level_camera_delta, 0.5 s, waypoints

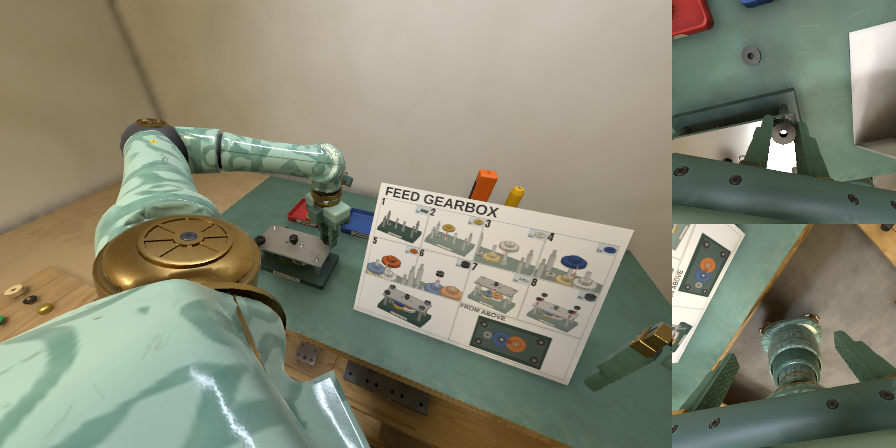R 294 275 40, 0 100 0, 47 0 -88, 110. L -20 427 470, 1 100 1, 66 0 -75, 25. Base. Head 62 39. Camera 523, 0 63 78, 100 0 0

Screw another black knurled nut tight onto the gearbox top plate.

R499499499500500500500 L498500497500587502510 B500500500
